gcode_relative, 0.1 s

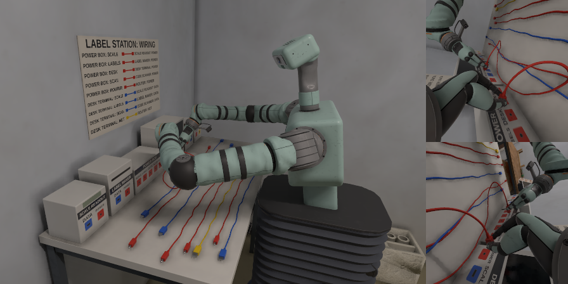R 602 -125 102, 44 0 -90, -2 100 0, 3, tips 13 28 104, 14 49 106, 5 38 53. L 600 34 102, 43 0 -90, -1 100 -1, 2, tips 13 -30 105, 13 -52 106, 5 -37 56. Base. Camera 106 972 574, 28 -90 -34, -95 -31 4

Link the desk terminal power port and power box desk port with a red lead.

T1 G91 G1 X2.2 Y1.0 Z-10.7 A0.1 B-0.2 C1.5 S0.0
T2 G91 G1 X1.7 Y1.0 Z-11.1 A-0.1 B-0.9 C-0.3 S0.0
